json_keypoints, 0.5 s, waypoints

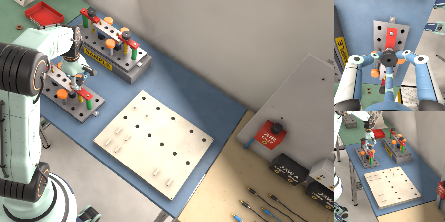R 374 186 156, 1 -2 -100, -93 38 -2, 32, tips 0 -25 146, 22 12 146, -20 11 146. Base. Camera -61 -377 1149, 48 18 -86, 57 -81 16
{"arm": {"points": [373.0, 187.8, 276.2, 398.6, 176.0, 156.7, 350.2, 195.6, 155.8], "thumb": [0.0, -24.6, 145.7], "index": [21.9, 12.1, 145.5], "middle": [-19.8, 11.3, 145.7]}, "base": [0.0, 0.0, 0.000]}

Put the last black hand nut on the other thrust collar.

{"arm": {"points": [373.1, 187.1, 258.2, 392.0, 178.6, 138.5, 356.8, 193.0, 137.9], "thumb": [0.0, -9.5, 138.8], "index": [4.8, 0.4, 136.6], "middle": [-3.7, -0.5, 136.7]}, "base": [-0.2, -0.4, 0.000]}
